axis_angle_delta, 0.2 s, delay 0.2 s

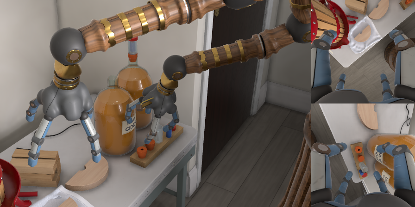R 407 -470 192, 30 -24 -92, -6 -97 24, 124, tips 0 -77 179, 67 0 179, 0 67 179, -67 0 179. L 644 -93 417, 17 -17 -97, -55 -83 5, 195, tips 0 110 179, 110 0 179, 0 -110 179, -110 0 179. Camera 456 842 1084, -5 -85 -52, -100 5 1

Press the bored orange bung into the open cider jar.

right position: 0.2 -0.4 -6.4; rotation: 0.83 0.36 0.42 2.2; gripper: 8.9; thumb: 0.0 1.8 0.0; index: -2.0 0.0 0.0; middle: 0.0 -2.0 0.0; ring: 2.0 0.0 0.0
left position: 0.1 0.0 0.0
